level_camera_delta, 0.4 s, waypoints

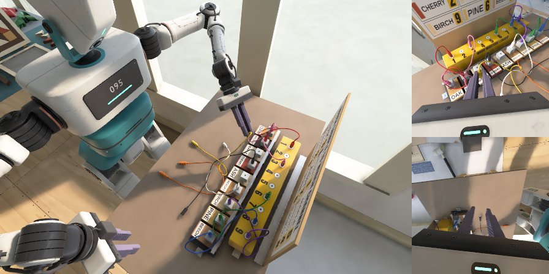R -229 617 114, 19 96 18, -67 0 74, 33. L 136 668 515, 37 71 -60, -85 0 -53, 11. Base. Camera 788, -3 80 60, 100 4 0

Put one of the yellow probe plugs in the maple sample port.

R500500500 L538513461475500485489 B500500500
